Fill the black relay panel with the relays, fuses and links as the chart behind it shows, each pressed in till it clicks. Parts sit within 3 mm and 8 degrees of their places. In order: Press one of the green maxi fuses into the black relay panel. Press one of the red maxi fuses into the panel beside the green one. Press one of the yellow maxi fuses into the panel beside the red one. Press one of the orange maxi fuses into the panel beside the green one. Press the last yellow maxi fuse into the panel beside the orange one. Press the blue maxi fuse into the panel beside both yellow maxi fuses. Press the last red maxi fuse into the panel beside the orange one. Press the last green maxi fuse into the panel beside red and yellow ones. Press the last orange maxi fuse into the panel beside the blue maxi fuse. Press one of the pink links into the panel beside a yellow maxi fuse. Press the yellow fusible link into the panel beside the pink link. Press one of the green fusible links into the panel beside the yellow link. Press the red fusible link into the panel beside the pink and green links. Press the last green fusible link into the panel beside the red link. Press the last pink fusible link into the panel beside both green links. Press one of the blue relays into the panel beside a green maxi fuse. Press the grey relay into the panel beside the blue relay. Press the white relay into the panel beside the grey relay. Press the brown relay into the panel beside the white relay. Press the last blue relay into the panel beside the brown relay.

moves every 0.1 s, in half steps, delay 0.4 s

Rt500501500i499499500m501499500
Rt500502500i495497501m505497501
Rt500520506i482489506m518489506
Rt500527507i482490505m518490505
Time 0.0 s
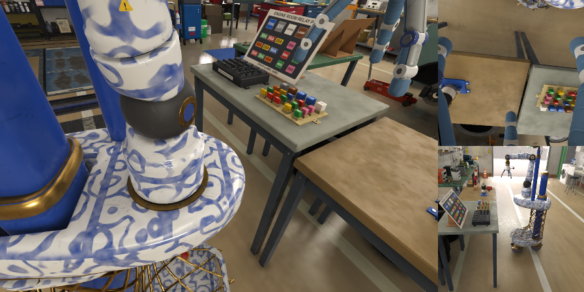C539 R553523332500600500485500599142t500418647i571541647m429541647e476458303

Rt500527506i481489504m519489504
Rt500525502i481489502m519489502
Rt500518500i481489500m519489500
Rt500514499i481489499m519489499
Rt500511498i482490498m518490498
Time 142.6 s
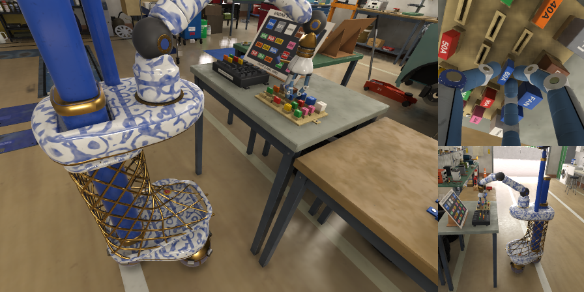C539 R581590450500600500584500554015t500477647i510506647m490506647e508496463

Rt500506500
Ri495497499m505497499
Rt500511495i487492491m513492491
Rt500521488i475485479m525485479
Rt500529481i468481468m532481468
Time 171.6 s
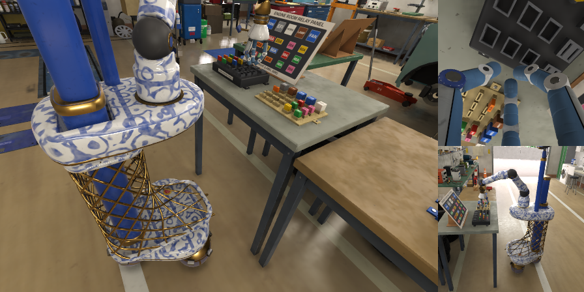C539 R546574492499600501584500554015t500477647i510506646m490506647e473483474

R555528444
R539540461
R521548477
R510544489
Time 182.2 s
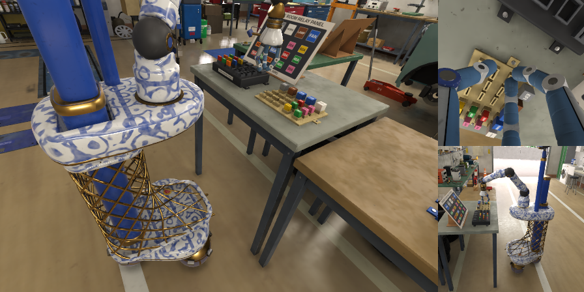C539 R556573473500600500584500553016t500471647i508505647m492505647e480482470

R565500424e561520469
R565500424501500497500e561522466
R567500423e561526462
R565504424e562530459
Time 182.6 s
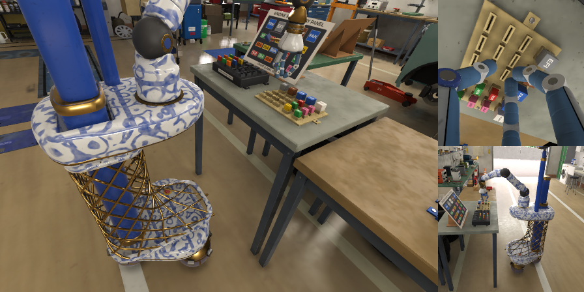C539 R571573457499600500584500554016t500471647i508505647m492505647e493485465

R561518428
R552530439
R537542458
R522550475
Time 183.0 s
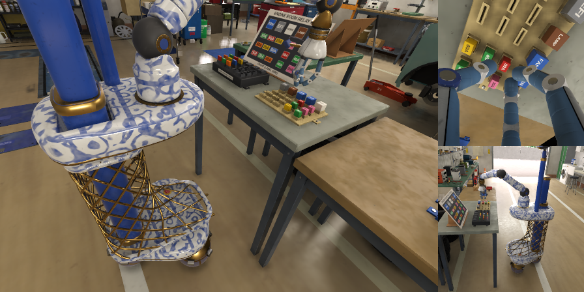C539 R586574440500600501584500554016t500471647i508505647m492505647e508490458

R508548490
R501540497
R500530500
R500522500
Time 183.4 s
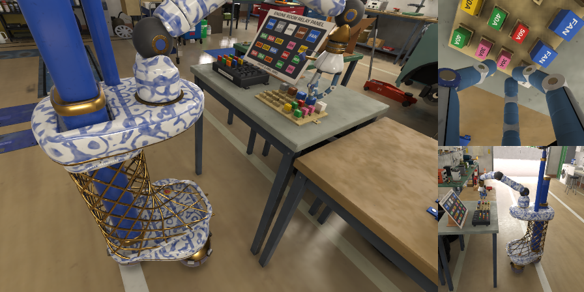C539 R596581428500600501584500554016t500471647i508505647m492505647e520498449

R498512501
hold
hold
hold
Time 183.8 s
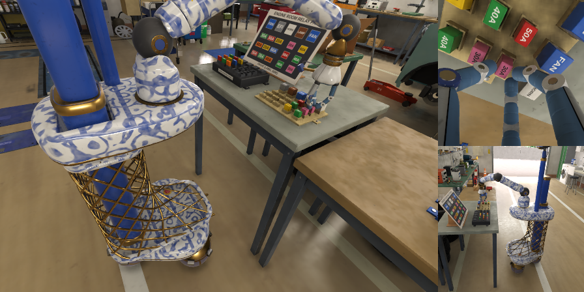C539 R597589428500600500584500554016t500471647i508505647m492505647e522502449

Rt500504499i498498500m503498499
Rt500506499i496497500m505497499
R498500501t500506500
Rt500504499i494497497m506496497
Rt500515493i482489486m518489486
Rt500525486i471483473m529483473
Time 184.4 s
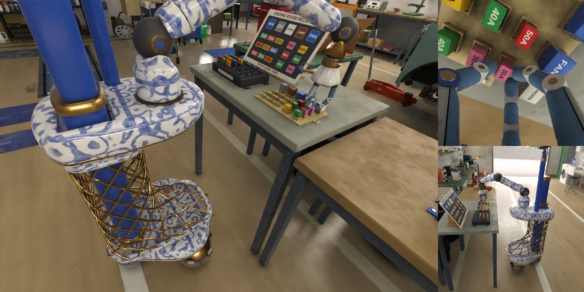C539 R596590428500600501584499554015t500472647i508505647m492505647e523502449

Rt500527484i469482469m532482469
R500496500t500527485i469482470
R500488500i469482471e496498505
R500476500e493494504
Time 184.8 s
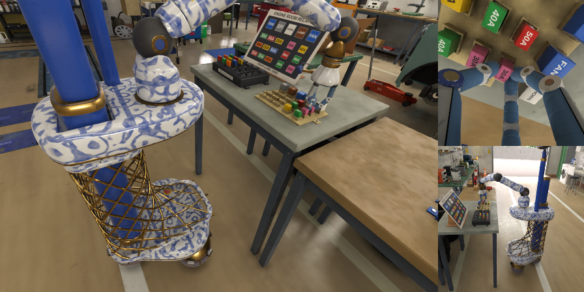C539 R596590428500600501584499554009t500476647i506503647m494503647e522502449

R500460500e491488501
R498446504
R491432515
R480424532
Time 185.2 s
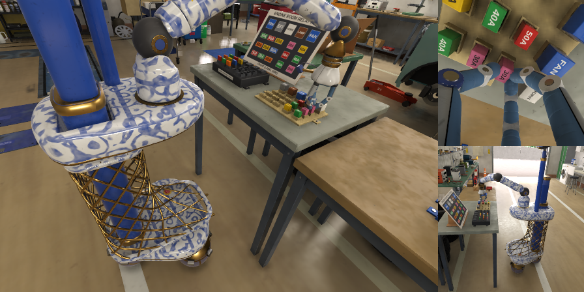C539 R596589428500600501584499554007t500477645i505503645m495503645e522502450

R464440556
R453464576
R448484590e443476548
R444494592e442484551
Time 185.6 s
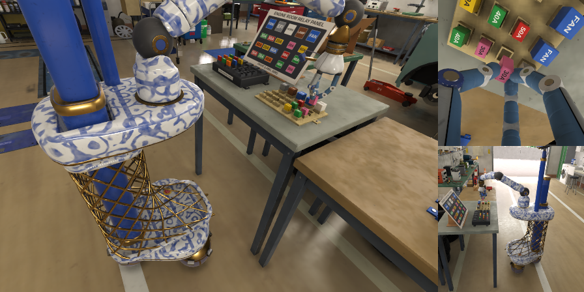C539 R595578429501600501584499554007t500477645i505503645m495503645e519497450

R444500592
R446500591499500503500
R445500589
R443500590e446494534
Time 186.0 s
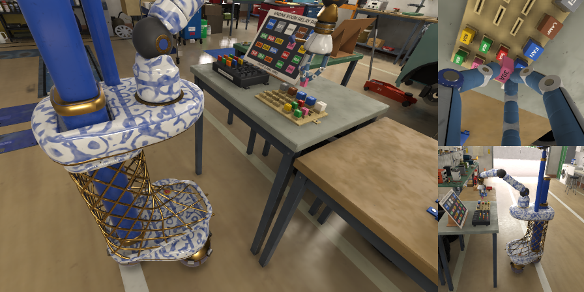C539 R586569444501600501584499554007t500477645i505503645m495503645e507489457

R444498592e449498535
R444500592
R446500591498502501500
R446500591
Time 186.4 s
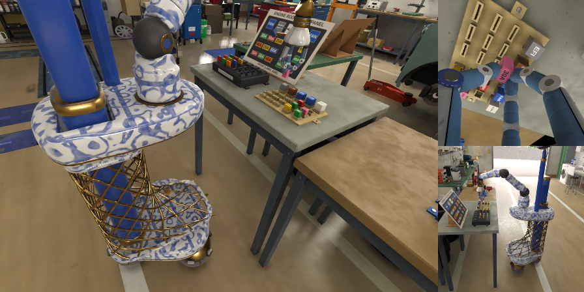C539 R573569464501600500584499554007t500477645i505503645m495503645e495486466

R446500591e458508524
R446500588e461512524
R447504585e465514524
R452510575501500502500e473516521
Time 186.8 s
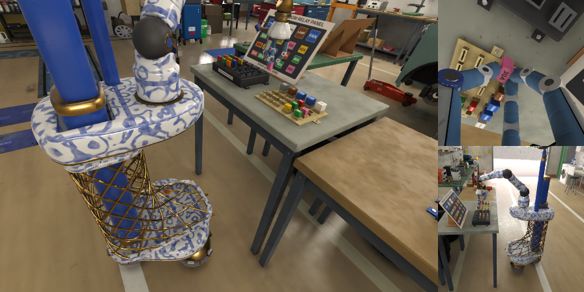C539 R561569484500600500585500553007t500477645i505503645m495503645e484485472

R463522558
R476530541
R488532522
R495526508
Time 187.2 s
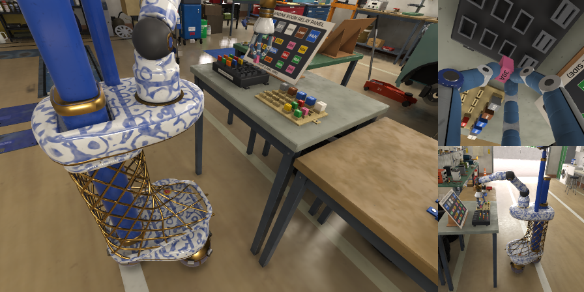C539 R549569503500600499585500553007t500477645i505503645m495503645e475488478

R500516500
hold
hold
hold
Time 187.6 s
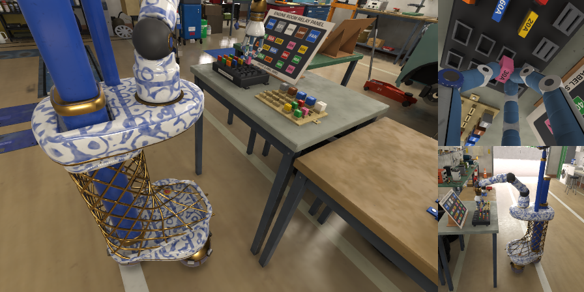C539 R543574513500600499585501553007t500477645i505503645m495503645e472492481

R499504498
R499510498
R499516498
R500516500
R500518500
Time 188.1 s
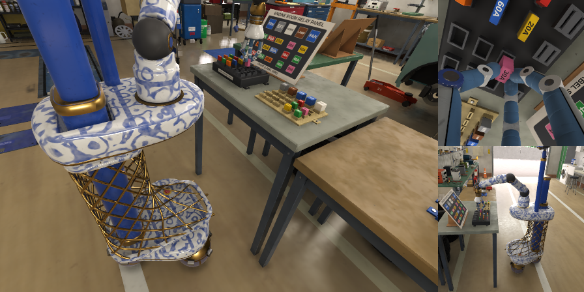C539 R543577513500600500585501553007t500477645i505503645m495503645e472492482

R499520498500498500500t500526486
R500524500
R500526500500500500500
hold
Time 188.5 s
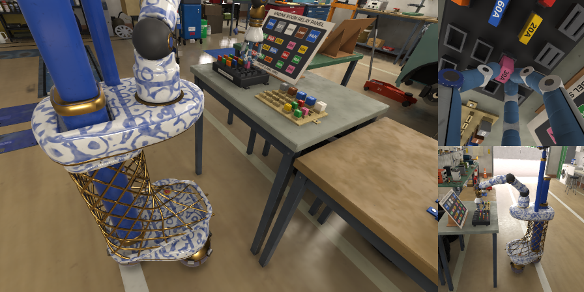C539 R543580513500600500585500553007t500477645i505503645m495503645e472493482

Rm531482471
R500506500
R500498500
R500498500
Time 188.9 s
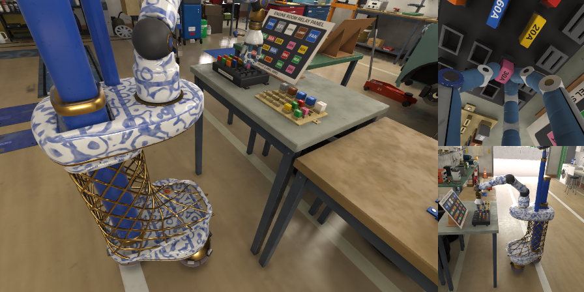C539 R543583513500600500585500553007t500478645i505503645m495503645e473494483

hold
hold
R501496502t500521490i474485478m526485478
R501494502t500515494i481489486m519488486
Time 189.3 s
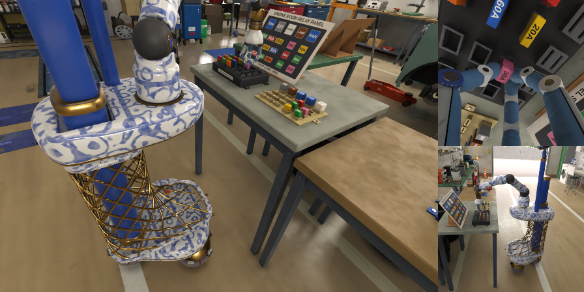C539 R543582513499600500585501553007t500478645i505503645m495503645e473494482

Rt500511496i486492490m514491490
Rt500508497i489494493m511493493
Rt500507498i491495495m509495495
Rt500506498i493496496m507496496
Rt500499500i501501500m499501500
Rt500499500
Rt500498500
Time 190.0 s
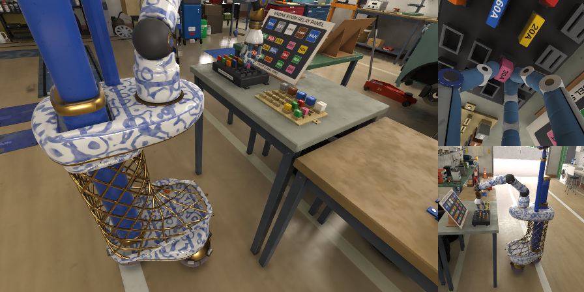C539 R543582513500600500585500553009t500475647i506503646m494503646e473493482

Ri501500500m499500500
Rt500498500i501500500m499500500
hold
Rm499500500
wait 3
R502486499e494498501
R502470496
R507464477
R516466454
